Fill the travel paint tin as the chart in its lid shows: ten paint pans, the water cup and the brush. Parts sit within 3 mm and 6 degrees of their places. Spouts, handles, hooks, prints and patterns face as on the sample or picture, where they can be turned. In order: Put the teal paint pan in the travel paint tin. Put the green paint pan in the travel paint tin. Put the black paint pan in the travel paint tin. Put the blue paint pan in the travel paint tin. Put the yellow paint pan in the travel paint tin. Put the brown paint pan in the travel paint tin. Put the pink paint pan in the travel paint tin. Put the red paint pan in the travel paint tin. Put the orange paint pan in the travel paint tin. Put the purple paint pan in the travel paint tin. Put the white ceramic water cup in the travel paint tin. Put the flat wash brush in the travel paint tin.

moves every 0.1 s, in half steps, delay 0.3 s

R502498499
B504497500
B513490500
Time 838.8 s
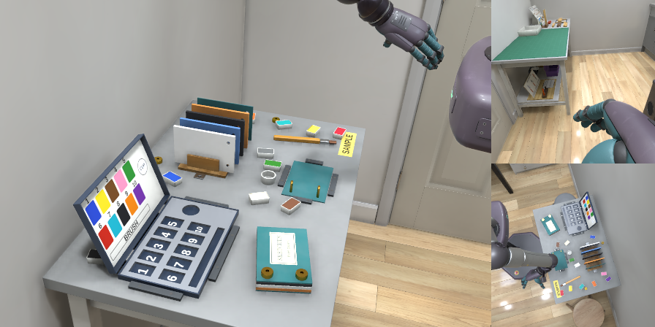C533 R595603532535577554584500446096t515488623i521606624m504606625r487607622l472604602e590489498

R500500500 B527480500
B538471500
B545466500
B546465500
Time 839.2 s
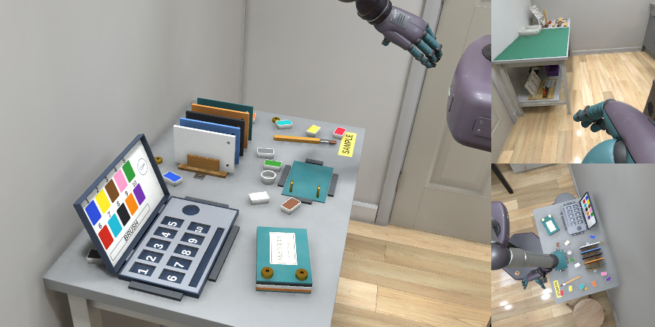C533 R594603534535577554584500446096t515488623i521606624m504606625r487607622l472604602e589489500

B543468500
B534474500
B522483500
hold
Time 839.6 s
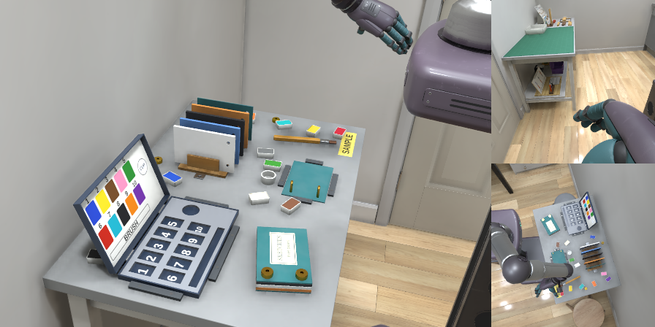C533 R582604556535577554584499446096t515488623i521606624m504606625r487607622l472604602e579489519

hold
hold
hold
hold
